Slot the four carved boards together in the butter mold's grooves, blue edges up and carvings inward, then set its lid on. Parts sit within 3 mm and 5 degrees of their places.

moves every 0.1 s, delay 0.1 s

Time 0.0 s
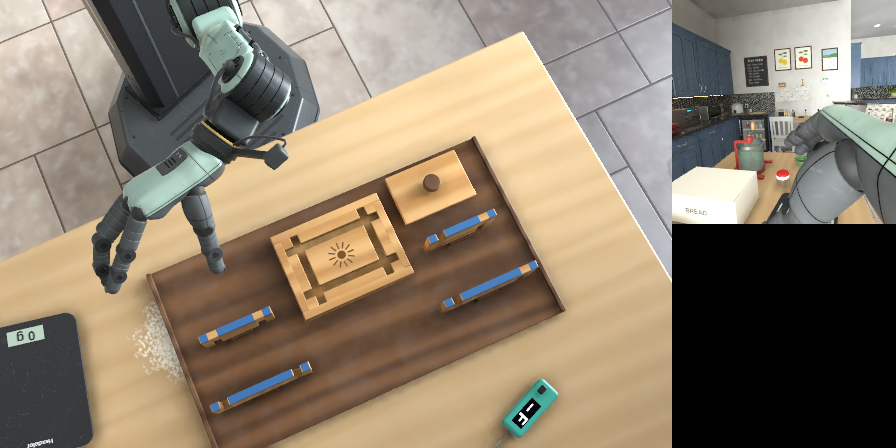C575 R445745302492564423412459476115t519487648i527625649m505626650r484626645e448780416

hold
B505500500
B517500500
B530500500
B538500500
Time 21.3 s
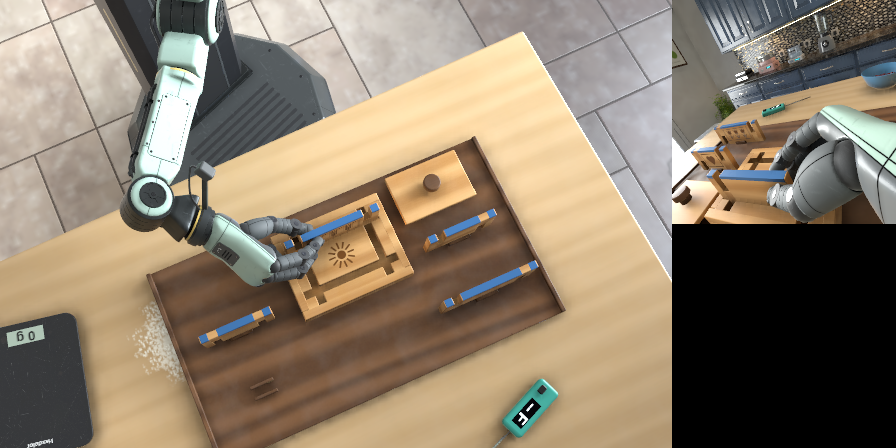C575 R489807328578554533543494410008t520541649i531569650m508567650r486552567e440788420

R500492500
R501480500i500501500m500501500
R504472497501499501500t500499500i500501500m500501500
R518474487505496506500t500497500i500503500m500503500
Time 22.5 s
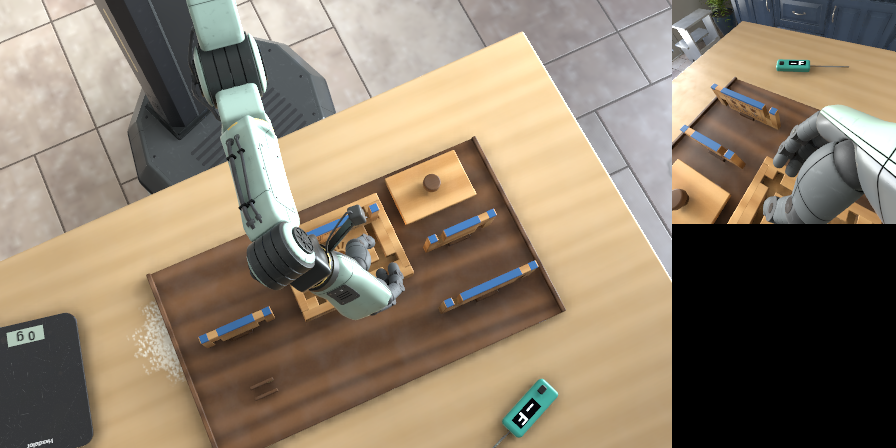C575 R519800318513582556551543425036t519529649i531584650m509583649r486549579e465769384

R525502504488493529500
R525500505485493528500
R526499506483492526500
R528498508480492524500
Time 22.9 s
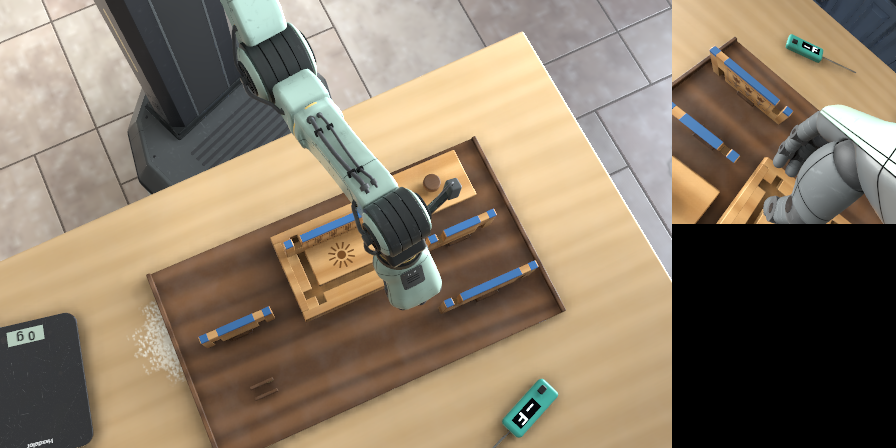C575 R528800320471588537540546421035t519529649i531584650m509583649r486549579e483764387

R529497510478492522500
R529495514476493520500
R530493519474494517500
R531492525472494514500
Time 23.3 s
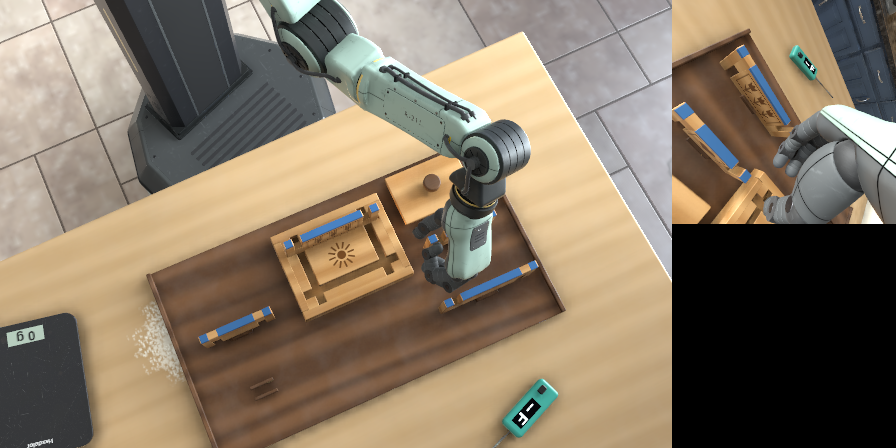C575 R540797324443582502536528411035t519529649i531584650m509583649r486549579e496765400

R530493529472494512500
R523502525478495508500
R514512516485497504500
R506516507493498501500
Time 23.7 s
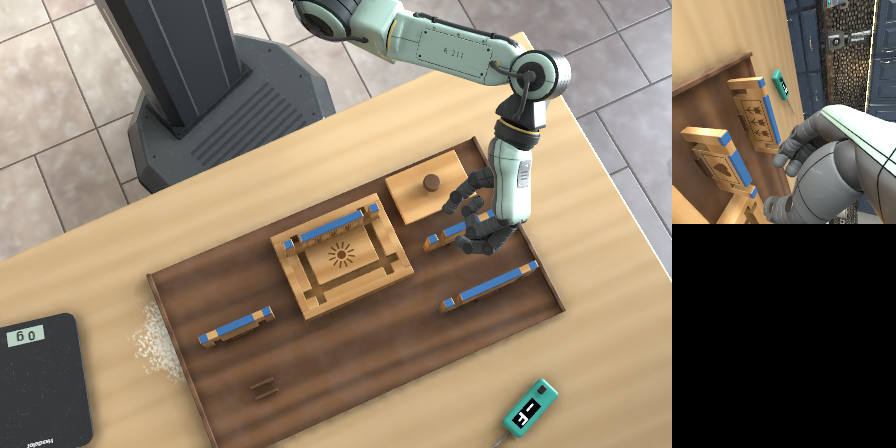C575 R550796333434570472540501408035t519529649i531584650m509583649r486549579e499770415

R501512502498499500500
R499507500
hold
hold
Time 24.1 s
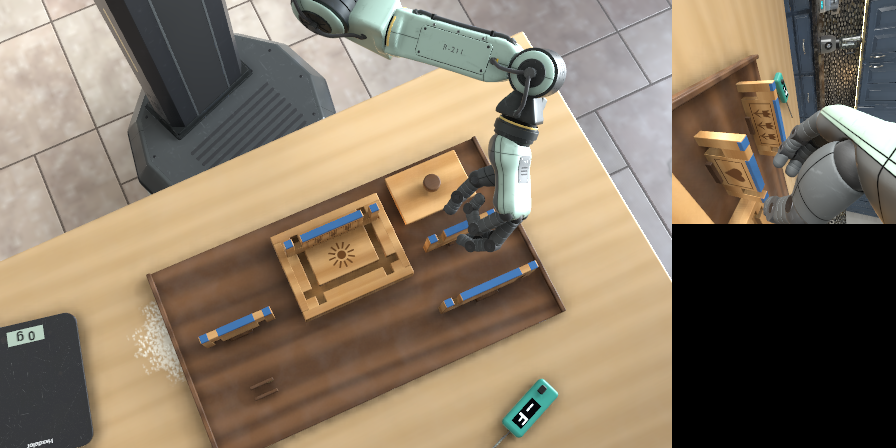C575 R550800334434569471541500409035t519529649i531584650m509583649r486549579e498771416

R500503500t500502500i500499500
R500508499t500506500i500495500m500496500
R500513499t500506500
R500516500t500506500i500495500m500496500
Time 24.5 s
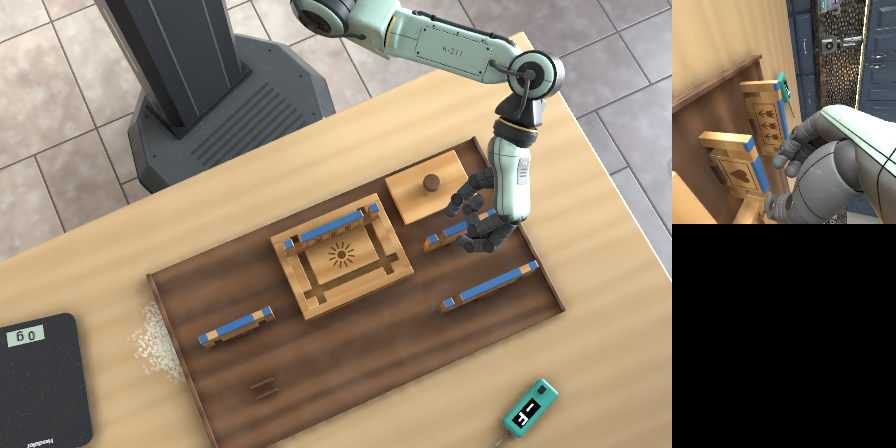C575 R551803333434569471541500409027t519534649i531580650m509580649r486549579e497771416

R500517500t500505500i500495500m500496500
R501516500t500505500i500495500m500496500
R500513500t500505500i500495500m500496500
R500508500t500505500i500495500m500496500
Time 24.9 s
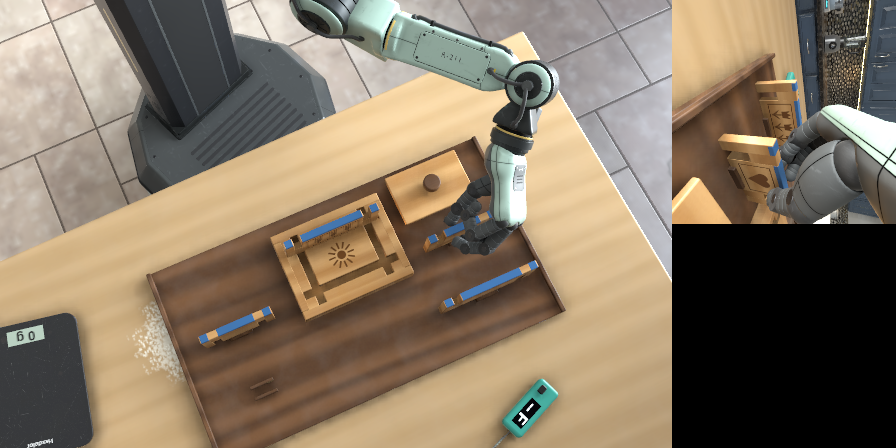C575 R551810333434569471541500409015t519540649i531574650m509575650r486549579e497771416

R500504500t500505500i500494500m500495501
Rt500505500i500494500m500495501
Rt500500499i500499500m500495500
Rt500504499i499497499m499498499
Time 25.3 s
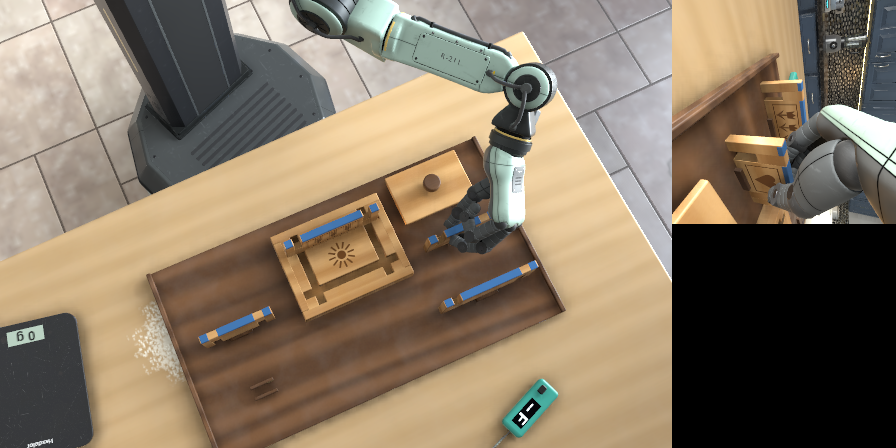C575 R551811333434569471541500409009t519542650i531570651m509570651r486549579e497771416

Rt501509497i499495498m499498498r500500499
Rt501514496i499494498m499496498r500500496
Rt502515496i499493498m500495498
Rm500494498r500500497
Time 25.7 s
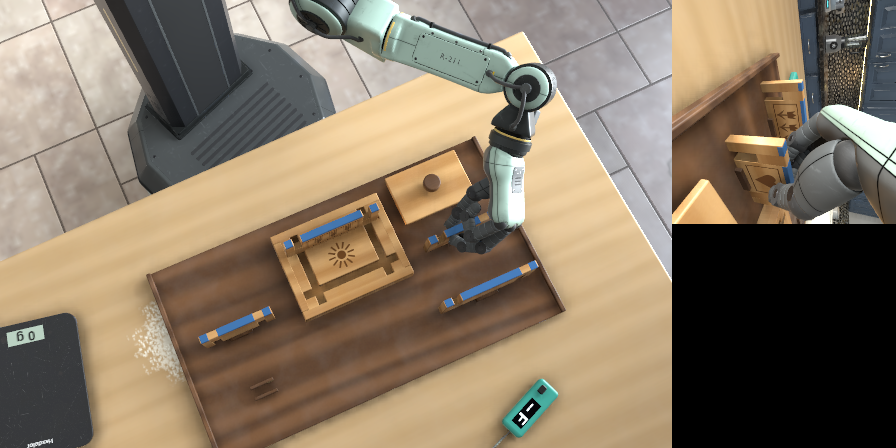C575 R551811333434569471541500409007t519543649i531569651m508570650r486549576e497771416

R500499500t502513496i498492497r500500497
R500496500r500501497
R500490500501500500500r500501497
R498481499501498500500r500501497
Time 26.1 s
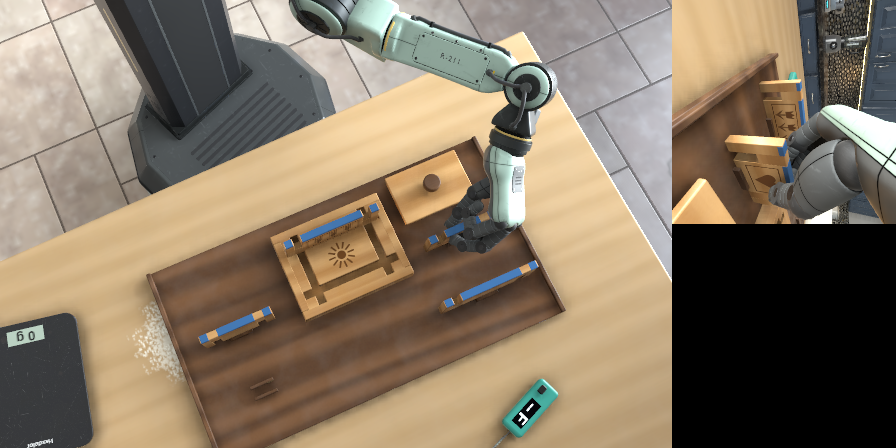C575 R551809333434570471541500409007t519543649i531569650m508570650r486550572e497771416

R496473498502494500500
R492476497504487500500r500501497
R487481496505481499500
R484484494506478499500
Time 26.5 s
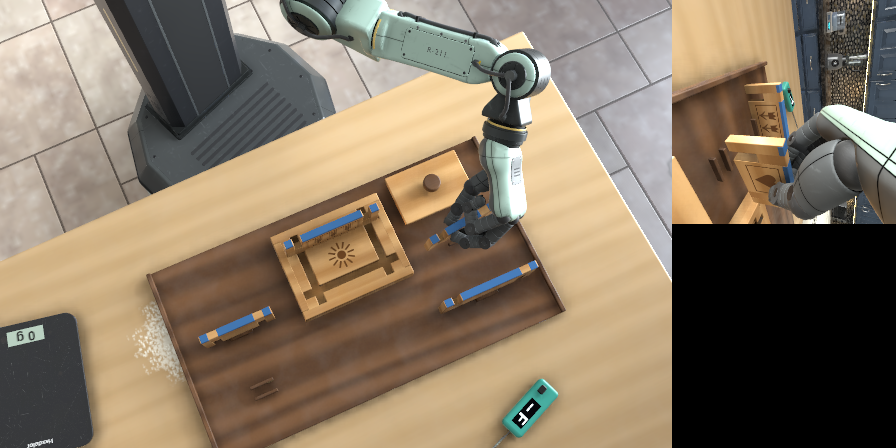C575 R548799332441572463557505418007t519543649i531569650m508570650r486551569e490776417

R482484494506475500500t501513496r500501499
R479484495505473500500
R477484496504472499500
R477485497502472498500
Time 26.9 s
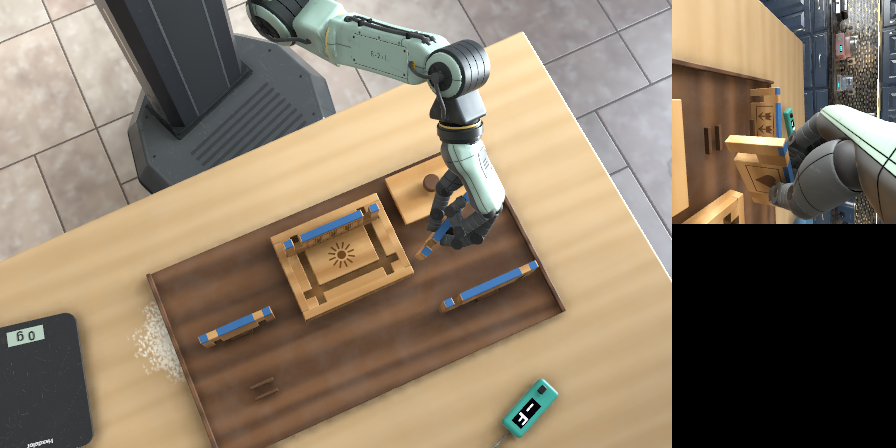C575 R540792329460576448585509449007t519543649i531569650m508570650r486552568e475783419

R477486498501472498500
R476488499500473498500
R476489499499474498500
R476491499498474498500
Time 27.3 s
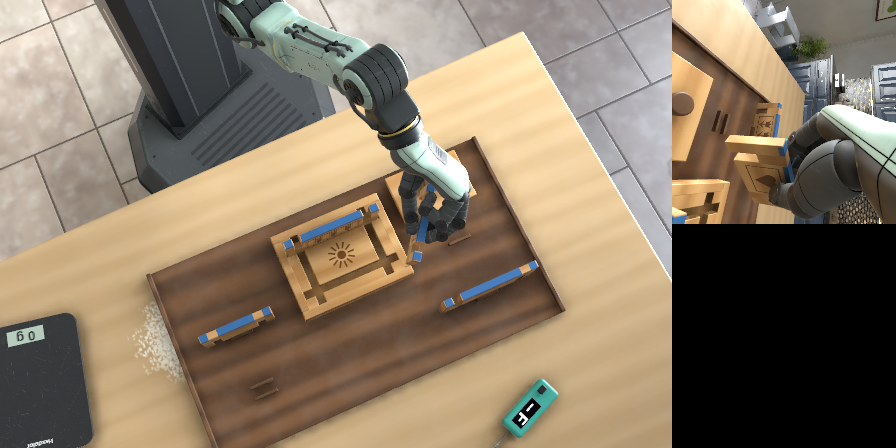C575 R531786328488576436599506489007t519543649i531569650m508570650r486552568e463786420

R475493500498474497500
R473495501498474497500
R474499502497476497500
R477507502496478496500
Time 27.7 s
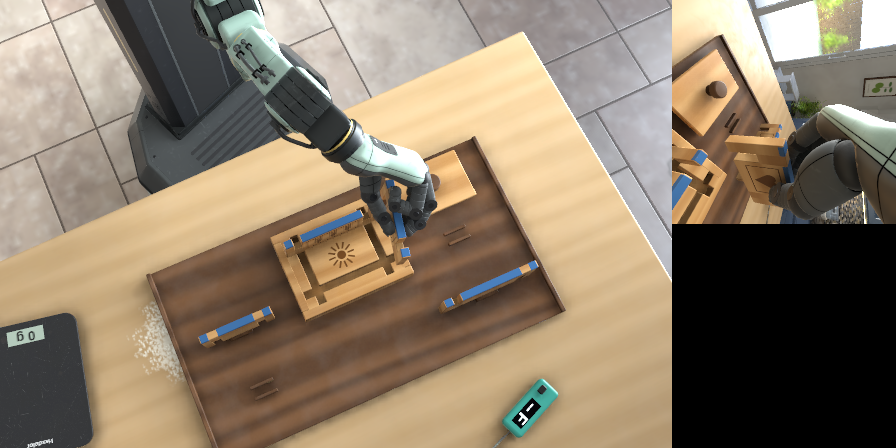C575 R521783329518572433596502528007t519543649i531569650m508570650r486552568e454788419

R485511501497485497500
R494510500
R499508500
hold
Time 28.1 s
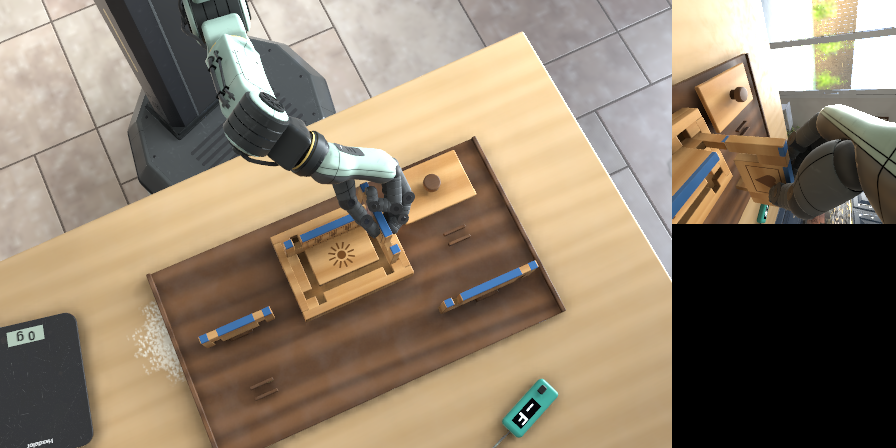C575 R517787329529569434591500541007t519543649i531569650m508570650r486552568e451788421

hold
hold
R499502500501500499500
R498505500501500497500
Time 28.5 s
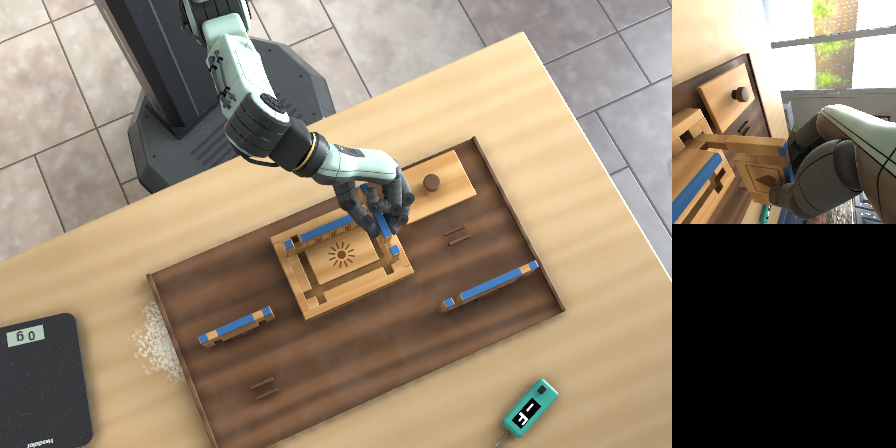C575 R517787329529570434591499540007t519543649i531569650m508570650r486552568e451788421

R498511500500500497500
R499516500500500498500
R500519500
R500519500
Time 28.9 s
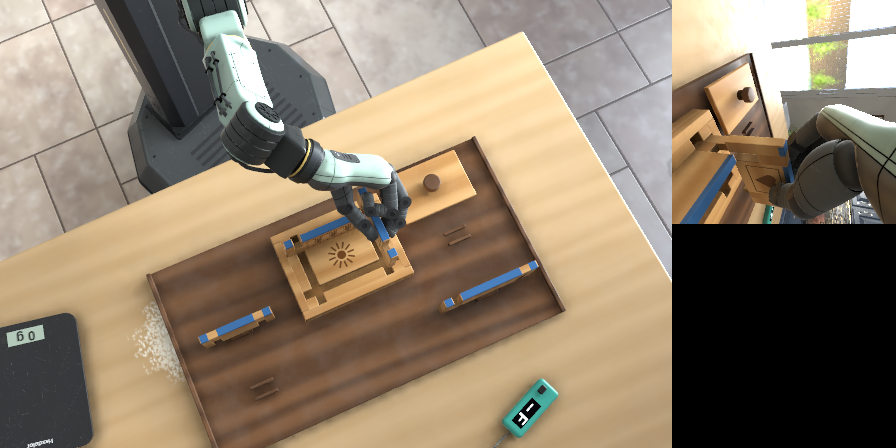C575 R517794329532569435591496540007t519543649i531569650m508570650r486552568e449789425

R500519500
R500518500
R500516501
R500513501
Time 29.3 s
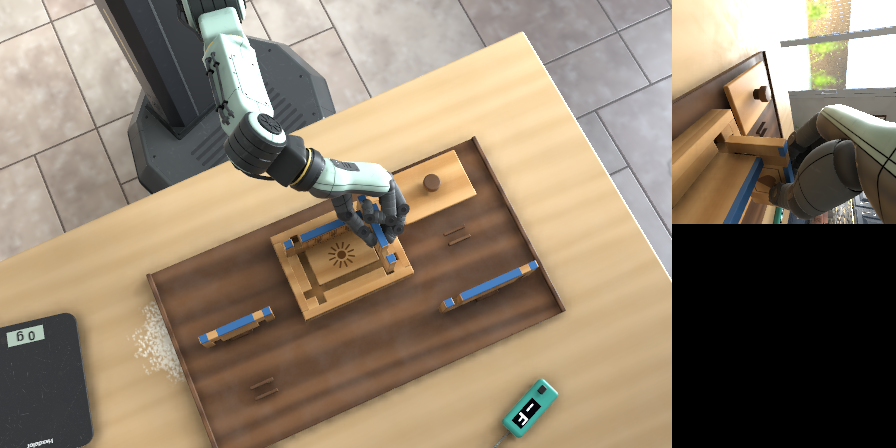C575 R517802329532569435591496540007t519543649i531569650m508570650r486552568e448790428

R500511500
R500509500
R499507501
R499506501
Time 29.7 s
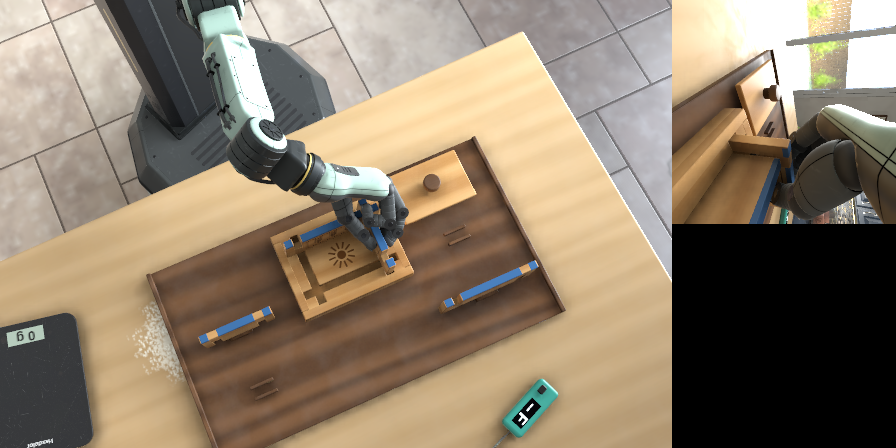C575 R517806329532569435591496540007t518544649i530569650m508570650r486552568e448790429

hold
hold
hold
R500503502499500500500
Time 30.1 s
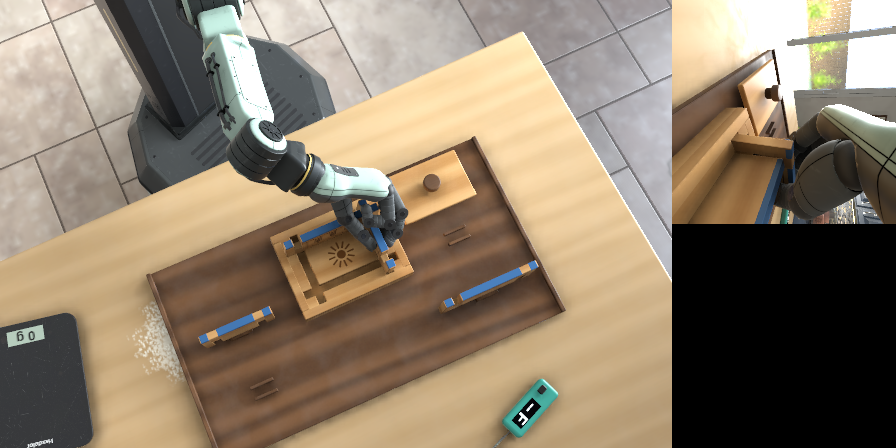C575 R517806329532569435591496540007t517544649i530569650m508570650r486552568e448790429

R499504502498501500500
R499502502496501499500
R500501502495501499500t504513496i499493498m499494497
R500501502496501499500
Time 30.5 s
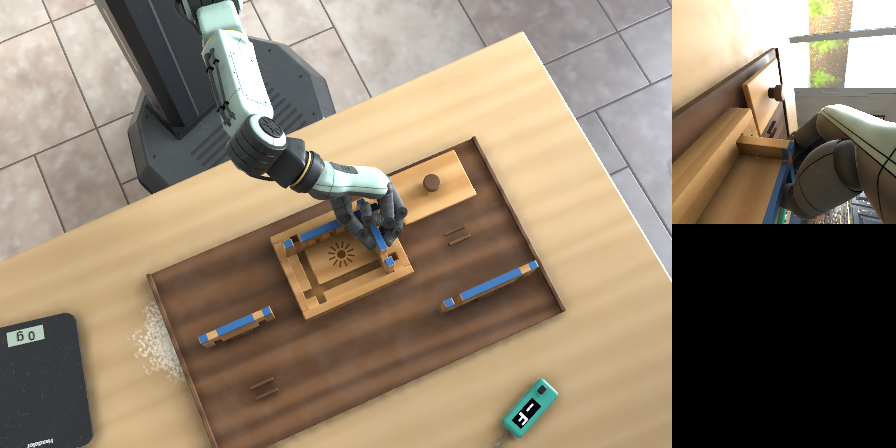C575 R517807329532565430592497539007t518543649i531569650m508570650r486552568e447791433

hold
R500501501499500500500
R500501500499500500500
hold
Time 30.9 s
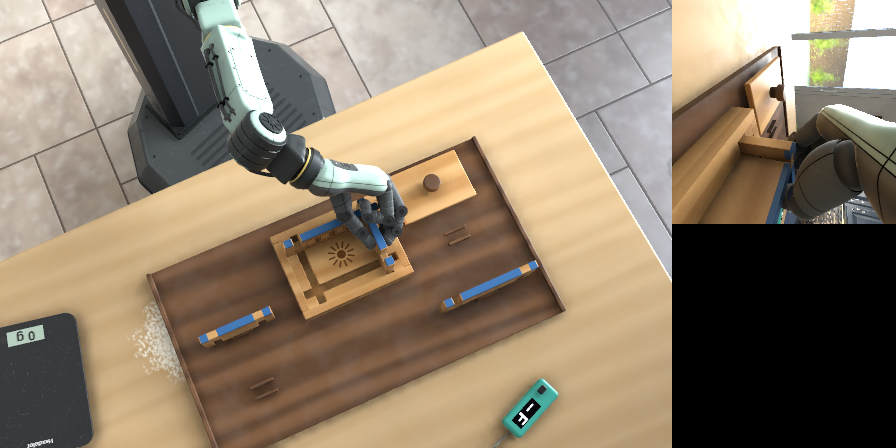C575 R517807330532563429592498539007t518543649i531569650m508570650r486552568e446791434

hold
R500502500t502507498i500497499m500497498
Rt501500500i500499500m500499500
R500498500t500499500i500501500m500501500
R500492500
R501481500t500500499i500501500m500501500
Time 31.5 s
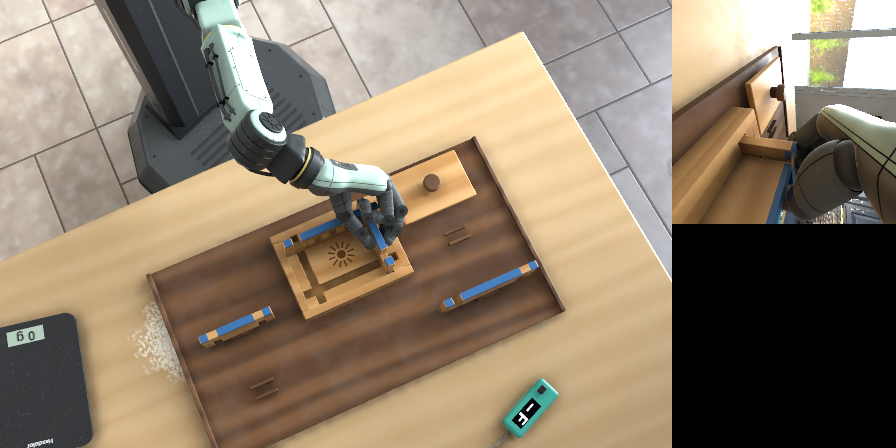C575 R517807330532563429592498539010t518541649i531570651m508571650r486552568e446791434

R503472498500502501500t500499500i500501500m500501500
R512473493500509503500t500495500i500505500m500505500r500500501
R522478487499516505500t501492500i500508500m500508500r500498505
R528484485498519504500t501491500i500510500m500510500r500497508
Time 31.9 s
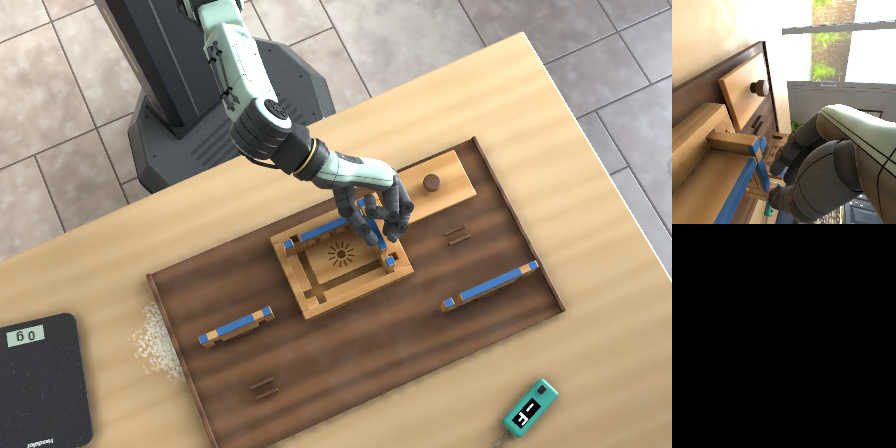C575 R520796327523564426595501530017t518538649i531574650m508575650r486551568e450790429

R529489486497520503500t501492500i500509500m500509500r500498508
R528492487497520503500m500504500r500499506
R527495487498520502500
R527499487499521501500r500500502
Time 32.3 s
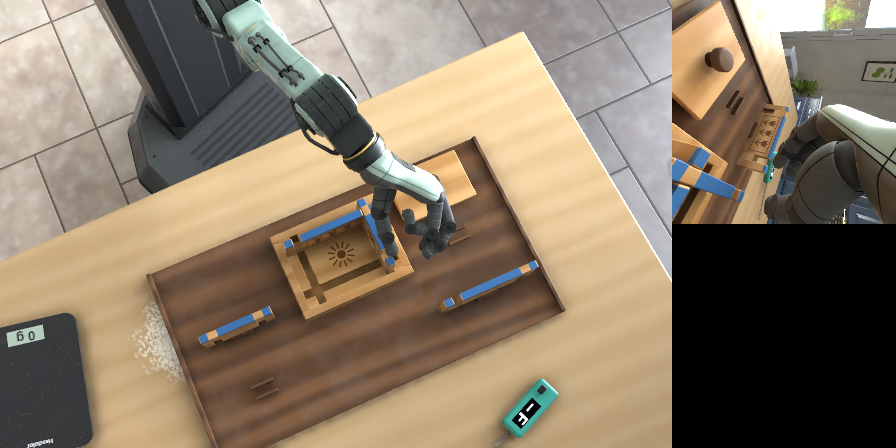C575 R531791321496562422600507500035t519529649i531584651m508584650r486548578e459788424

R528501486500522501500
R528502487500523501500
R527502488500524501500
R527502489500525500500
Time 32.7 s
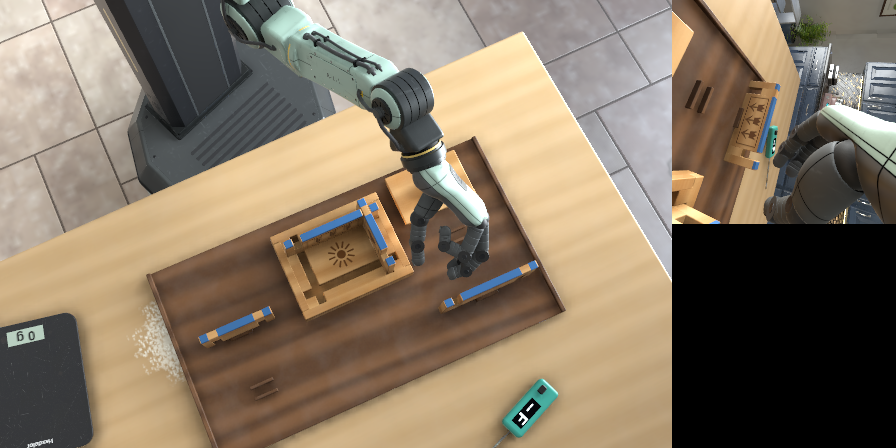C575 R542792315468562428593508465036t519529649i531584651m508584650r486549579e475782416

R527503490500525498500
R526503491500524496500
R525503493501522495500
R523502494502521494500
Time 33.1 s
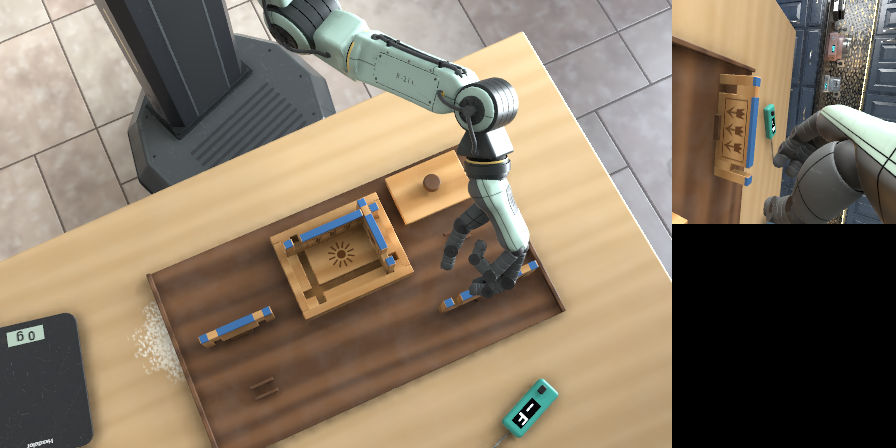C575 R552793311446564445574505433036t519529649i531584651m508584650r486549579e494770408

R519502495502521493500
R517502496502520492500
R513507497502517492500
R510512497501513494500
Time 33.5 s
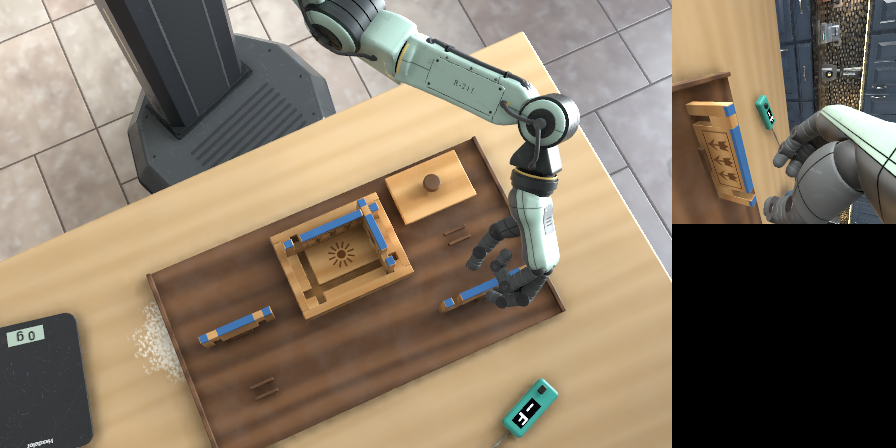C575 R560794310439571466550501413036t519529649i531584651m508584650r486549579e507756401

R505513499501508496500
R502508500
R500505500
hold
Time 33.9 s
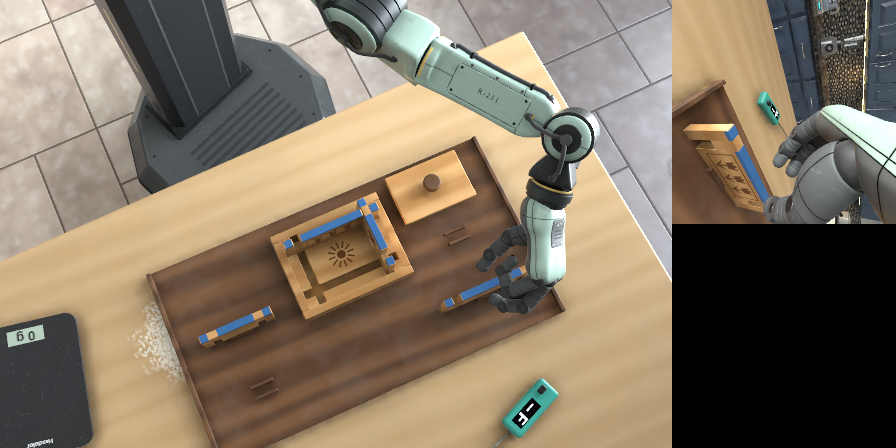C575 R562799310439575473540500409036t519529649i531584651m508584650r486549579e510752399

hold
R499504500t500502500i500497500m500498500
R499508500t500506500i500493500m500495500
R500513500499500501500i500493500m500495500
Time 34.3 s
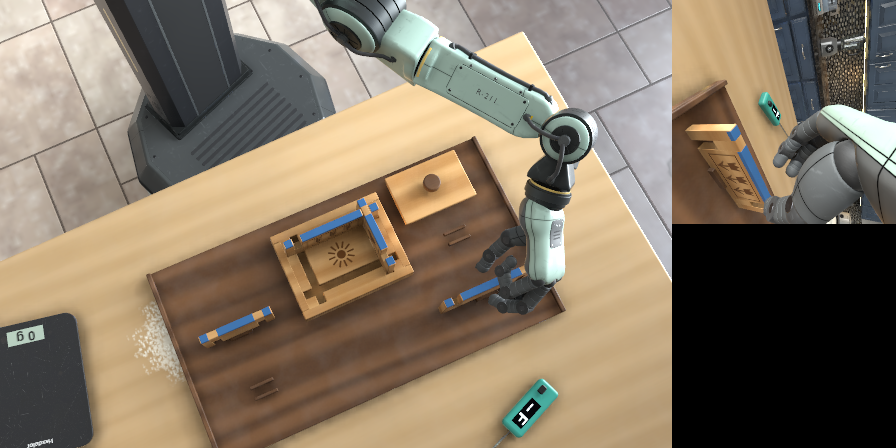C575 R562801310439575473541500409033t519530649i531582651m508582650r486549579e510752399

R500516500t500505500i500493500m500494500
R500517500t500505500i500493500m500494500
R500516500t500505500i500493500m500494500
R500512500t500505500i500492500m500494500
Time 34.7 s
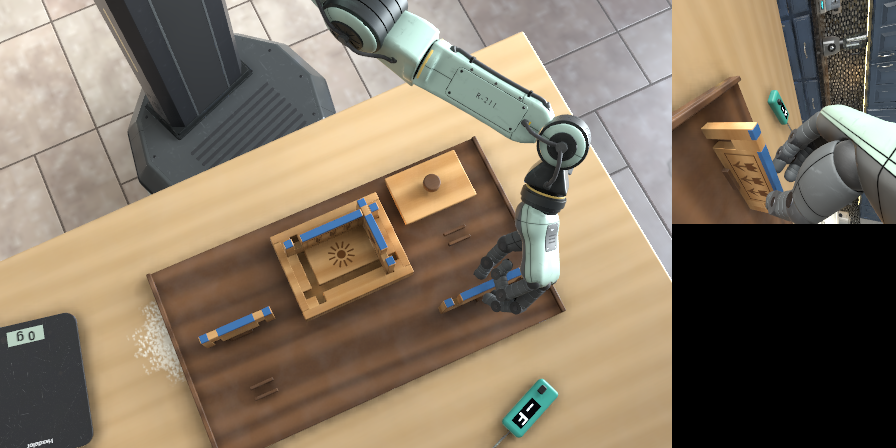C575 R562808310438574473541500409017t519537649i531573651m508575650r486549579e511751399

R500508500t500505500i500492499m500494500
R501504500t500505500m500494500
Rt500500499i499498499m500494500
Rt501504499i499496499m500499499
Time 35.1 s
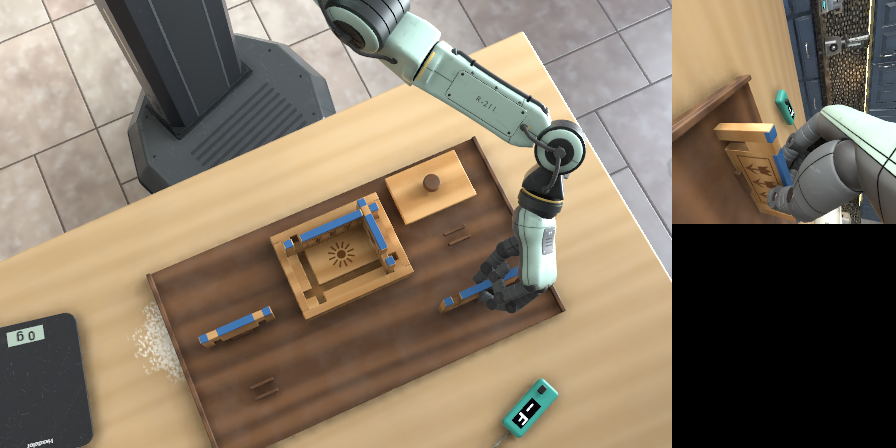C575 R562811310439574472541499409009t519540650i532567651m508568651r486549579e511750399

Rt501509497i499495498m500498498r500500499
Rt502514497i499493498m500497498r500500496
Rt502516496i498492498m500495498
Ri498492497r500500496
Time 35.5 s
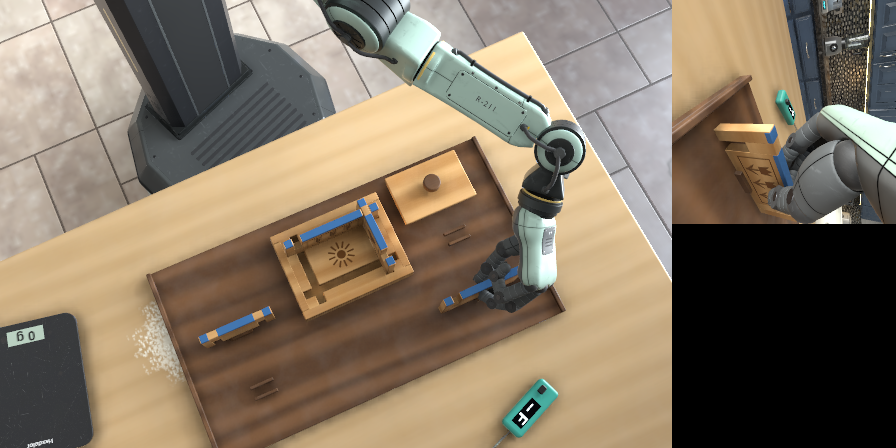C575 R562811310439574472541500409007t519541649i532567651m508568650r486549577e511750399

Rt502514496i498491497m500494497r500500497
Rr500501497
R499497500m499494497r500501497
R499492500
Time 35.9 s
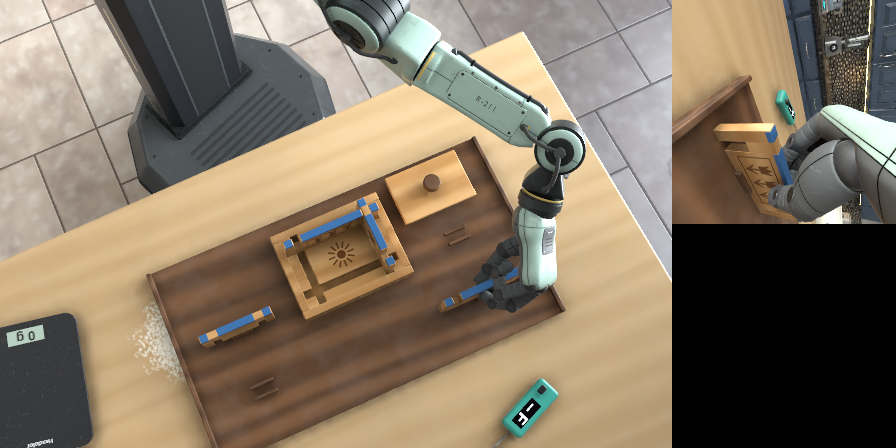C575 R562811310439574472541500409007t519541649i532567651m509568650r486549572e511750399

R499483500r500501497
R497475499
R485471497501501500500r500501497
R473471494501502501500
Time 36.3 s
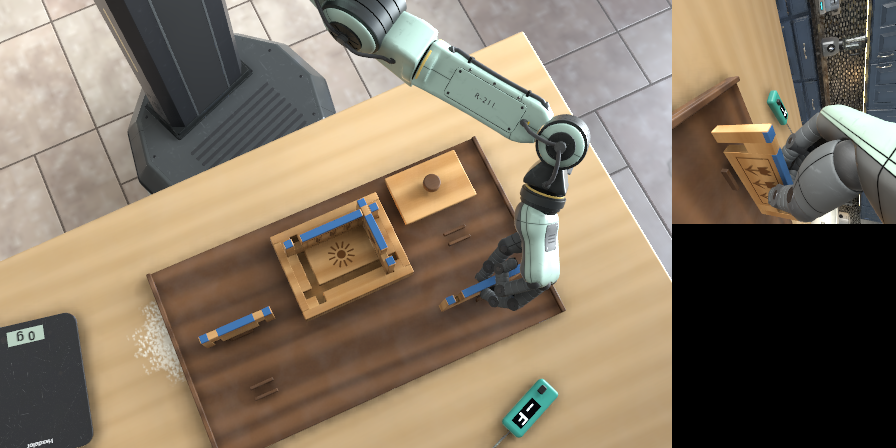C575 R561802309439574472541500409007t519541649i532567651m508568650r486551569e508754400

R464474493500502501500
R459478495500502501500
R456480498501502501500
R454481501
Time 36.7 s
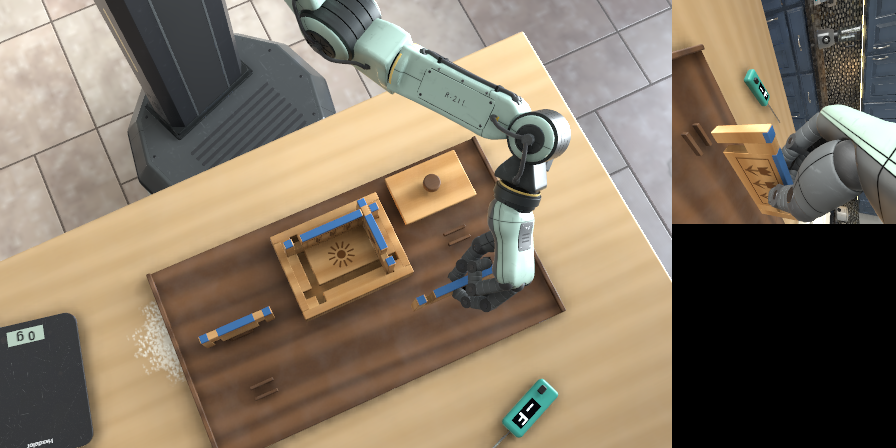C575 R544792307438574474539500408007t518541649i532567651m508568650r486551568e497764401

R452482504
R450484508
R449485511500500501500
R452488512500499501500
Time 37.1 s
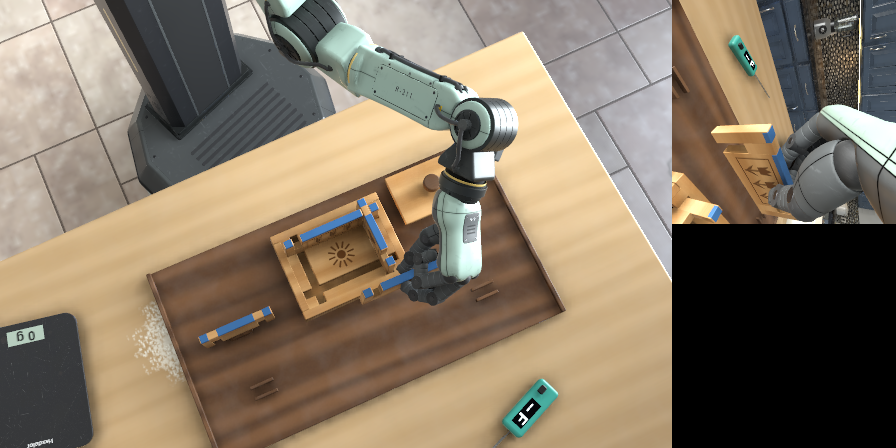C575 R523784310439575475539501408007t518541649i532567651m508568650r486551568e484774405

R457493513499498501500
R470503511
R483512506500500501500
R493513502
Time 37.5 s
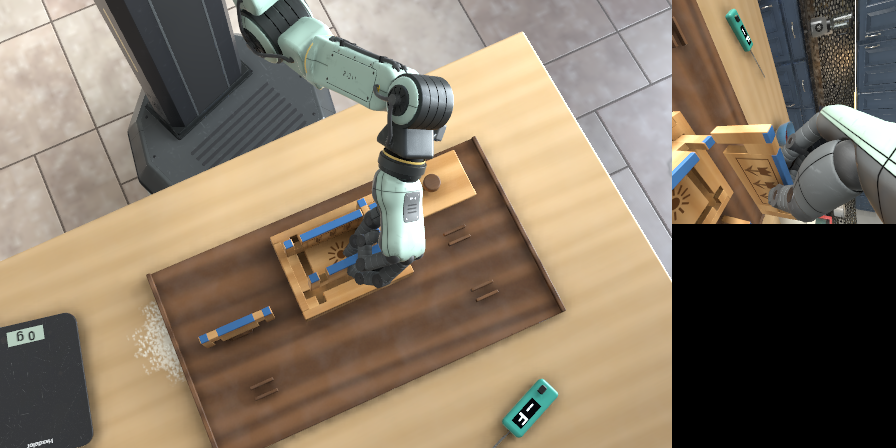C575 R507783315439574472541499409007t518541649i532567651m508568650r486551568e474781411

R498510500
hold
hold
hold
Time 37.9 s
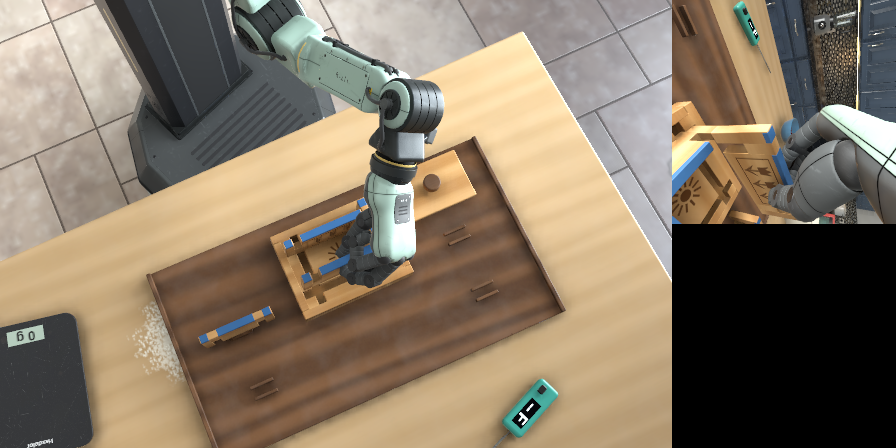C575 R506786315439574472541500409007t518541649i532567651m508568650r486551568e474781412

hold
R501503500500500499500t503513496r500501500
R501507500499501498500
R501512499499501498500
